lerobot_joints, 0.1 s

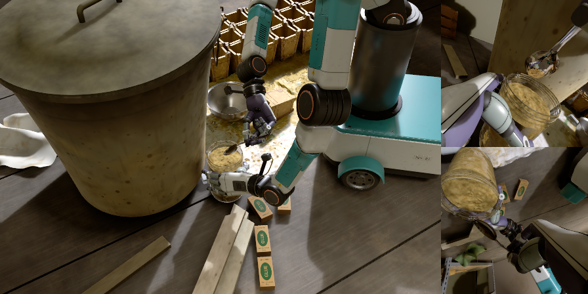R joints 65 1 -104 76 89 -17 168, 339 309 280, 14 99 -4, -63 6 -78, 0, tips 16 41 121, 24 54 121, 7 55 122, -8 29 64, -17 31 56. L joints 24 36 -56 42 37 53 81, 419 289 127, 43 -80 -43, -88 -47 0, 93, tips 11 16 119, 22 -114 112, 4 -103 122, -12 -98 119, -28 -112 91. Torso joints 5. Camera 182 1194 1204, 18 -66 -72, -98 -22 -4
{"right_j1.pos": 64.5, "right_j2.pos": 1.3, "right_j3.pos": -103.9, "right_j4.pos": 76.3, "right_j5.pos": 89.3, "right_j6.pos": -17.2, "right_j7.pos": 168.0, "right_grip.pos": 0, "right_thumb_x.pos": 16.0, "right_thumb_y.pos": 41.4, "right_thumb_z.pos": 120.6, "right_index_x.pos": 24.2, "right_index_y.pos": 53.5, "right_index_z.pos": 120.8, "right_middle_x.pos": 6.6, "right_middle_y.pos": 55.0, "right_middle_z.pos": 122.1, "right_ring_x.pos": -7.9, "right_ring_y.pos": 29.0, "right_ring_z.pos": 64.0, "right_little_x.pos": -17.2, "right_little_y.pos": 30.9, "right_little_z.pos": 56.3, "left_j1.pos": 24.0, "left_j2.pos": 35.9, "left_j3.pos": -55.6, "left_j4.pos": 42.3, "left_j5.pos": 37.3, "left_j6.pos": 53.2, "left_j7.pos": 81.3, "left_grip.pos": 100, "left_thumb_x.pos": 11.3, "left_thumb_y.pos": 15.9, "left_thumb_z.pos": 118.6, "left_index_x.pos": 21.6, "left_index_y.pos": -114.4, "left_index_z.pos": 112.0, "left_middle_x.pos": 4.1, "left_middle_y.pos": -102.7, "left_middle_z.pos": 122.3, "left_ring_x.pos": -12.2, "left_ring_y.pos": -97.9, "left_ring_z.pos": 119.0, "left_little_x.pos": -27.9, "left_little_y.pos": -111.6, "left_little_z.pos": 90.9, "t1.pos": 5.3}

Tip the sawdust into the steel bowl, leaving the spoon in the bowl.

{"right_j1.pos": 64.5, "right_j2.pos": 1.3, "right_j3.pos": -103.8, "right_j4.pos": 76.2, "right_j5.pos": 89.3, "right_j6.pos": -17.3, "right_j7.pos": 167.9, "right_grip.pos": 0, "right_thumb_x.pos": 18.4, "right_thumb_y.pos": 52.4, "right_thumb_z.pos": 115.7, "right_index_x.pos": 22.8, "right_index_y.pos": 48.3, "right_index_z.pos": 118.8, "right_middle_x.pos": 5.8, "right_middle_y.pos": 50.9, "right_middle_z.pos": 120.6, "right_ring_x.pos": -8.2, "right_ring_y.pos": 29.2, "right_ring_z.pos": 63.1, "right_little_x.pos": -17.0, "right_little_y.pos": 31.0, "right_little_z.pos": 57.4, "left_j1.pos": 24.0, "left_j2.pos": 35.9, "left_j3.pos": -55.6, "left_j4.pos": 42.3, "left_j5.pos": 37.3, "left_j6.pos": 53.2, "left_j7.pos": 81.3, "left_grip.pos": 100, "left_thumb_x.pos": 10.1, "left_thumb_y.pos": 13.4, "left_thumb_z.pos": 119.1, "left_index_x.pos": 21.7, "left_index_y.pos": -115.3, "left_index_z.pos": 111.8, "left_middle_x.pos": 4.0, "left_middle_y.pos": -100.9, "left_middle_z.pos": 122.7, "left_ring_x.pos": -12.3, "left_ring_y.pos": -93.3, "left_ring_z.pos": 119.7, "left_little_x.pos": -27.9, "left_little_y.pos": -111.7, "left_little_z.pos": 90.9, "t1.pos": 5.3}
